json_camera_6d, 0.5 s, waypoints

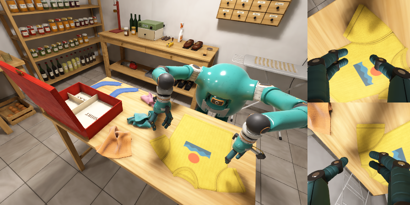R 31 118 718, -9 88 47, 86 -17 49, 43, tips 0 -31 145, 12 29 146, -12 29 146. L 362 255 667, -5 77 64, -85 31 -43, 45, tips 0 32 145, 12 -30 147, -12 -30 147. Base. Camera 714, 5 -78 -63
{"right": {"position": [0.031, 0.118, 0.718], "rotation": [-0.511, -0.441, 0.738, 0.855, -0.175, 0.488], "gripper": 0.043, "thumb": [0.000, -0.031, 0.145], "index": [0.012, 0.029, 0.146], "middle": [-0.012, 0.029, 0.146]}, "left": {"position": [0.362, 0.255, 0.667], "rotation": [0.529, 0.560, -0.637, -0.847, 0.306, -0.434], "gripper": 0.045, "thumb": [0.000, 0.032, 0.145], "index": [0.012, -0.030, 0.147], "middle": [-0.012, -0.030, 0.147]}, "base": [0.000, 0.000, 0.000]}

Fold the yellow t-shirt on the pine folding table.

{"right": {"position": [0.067, 0.239, 0.746], "rotation": [-0.855, -0.350, 0.384, 0.518, -0.519, 0.680], "gripper": 0.046, "thumb": [0.000, -0.032, 0.145], "index": [0.012, 0.031, 0.147], "middle": [-0.012, 0.031, 0.147]}, "left": {"position": [0.304, 0.343, 0.649], "rotation": [0.857, 0.354, -0.374, -0.513, 0.523, -0.681], "gripper": 0.045, "thumb": [0.000, 0.031, 0.145], "index": [0.012, -0.031, 0.147], "middle": [-0.012, -0.031, 0.147]}, "base": [0.000, 0.000, 0.000]}
